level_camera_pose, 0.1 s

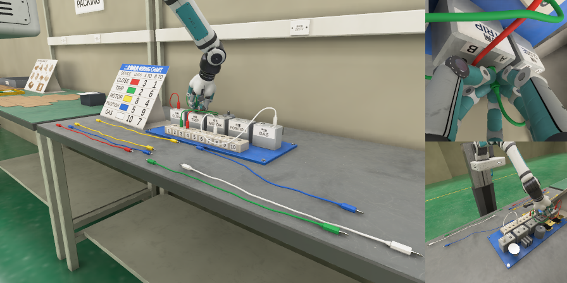R -64 190 1126, -29 83 48, -51 -56 66, 7, tips 0 -14 140, 9 0 145, 3 9 145, -8 7 145, -12 -4 143. Camera 302, 0 29 96, 100 -2 0
R484547532471583548449444566007t500500500i500500500m500500500r500500500l500500500

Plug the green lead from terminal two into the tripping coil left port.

R484548532471583548449444566014t500494506i507495500m507505501r498507500l495499503
